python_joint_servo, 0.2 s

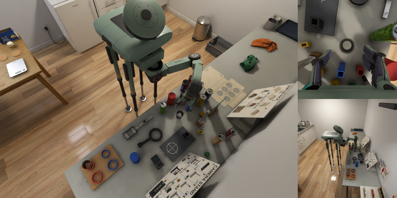R joints -77 89 68 133 70 93 20, 559 8 133, 4 -26 -97, -98 -18 0, 87. Torso joints 613. Base. Camera 792 -505 1167, -39 31 -87, 64 77 -1
arm.servo_j([-1.341, 1.545, 1.182, 2.323, 1.216, 1.623, 0.357])
arm.gripper.move(0.087)
torso.move(0.613)
base.move(0.000, 0.000, 0.000)

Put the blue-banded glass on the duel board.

arm.servo_j([-1.339, 1.547, 1.183, 2.323, 1.217, 1.623, 0.355])
